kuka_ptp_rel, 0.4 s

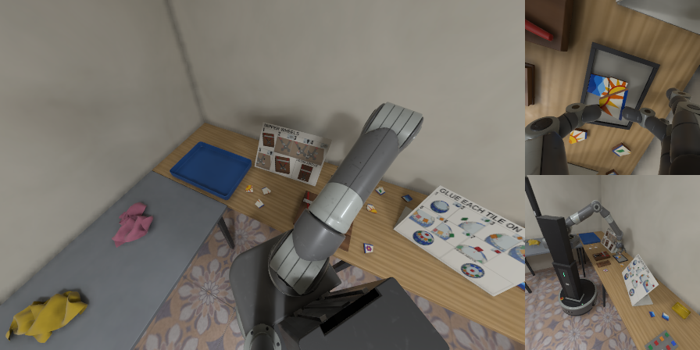R joints 66 52 1 91 -10 36 -37, 318 -570 85, 4 -9 -99, 80 -59 9, 32, tips 0 -30 159, 30 98 175, 0 25 160, -30 95 176. Torso joints 861. Base. Head -25 53. Camera 8 125 922, 55 -26 -79, -42 -91 0

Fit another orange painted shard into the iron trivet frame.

PTP_REL {A1 -0.28, A2 12.46, A3 -1.95, A4 -22.43, A5 -2.09, A6 18.14, A7 0.16}
GRIP(16.9)
